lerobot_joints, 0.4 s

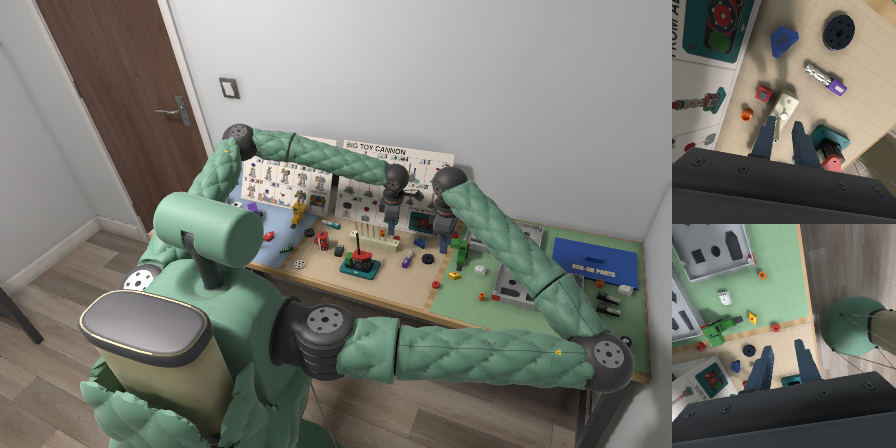R joints 84 82 -62 132 104 -107 -33, 514 -427 211, 0 0 -100, -100 9 0, 30. L joints 108 4 -107 93 108 -78 4, 686 -220 92, -1 7 -100, -98 -18 0, 24. Torso joints 459. Camera -435 -554 1058, 71 34 -62, 36 -93 -10
{"right_j1.pos": 83.6, "right_j2.pos": 81.6, "right_j3.pos": -61.7, "right_j4.pos": 131.5, "right_j5.pos": 103.8, "right_j6.pos": -106.8, "right_j7.pos": -33.4, "right_grip.pos": 27, "left_j1.pos": 108.5, "left_j2.pos": 4.2, "left_j3.pos": -106.8, "left_j4.pos": 92.7, "left_j5.pos": 108.0, "left_j6.pos": -78.4, "left_j7.pos": 3.9, "left_grip.pos": 22, "t1.pos": 459.3}

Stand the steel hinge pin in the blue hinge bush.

{"right_j1.pos": 83.6, "right_j2.pos": 81.6, "right_j3.pos": -61.7, "right_j4.pos": 131.5, "right_j5.pos": 103.8, "right_j6.pos": -106.8, "right_j7.pos": -33.4, "right_grip.pos": 27, "left_j1.pos": 107.8, "left_j2.pos": 3.5, "left_j3.pos": -107.3, "left_j4.pos": 91.8, "left_j5.pos": 108.0, "left_j6.pos": -79.2, "left_j7.pos": 3.1, "left_grip.pos": 22, "t1.pos": 459.0}
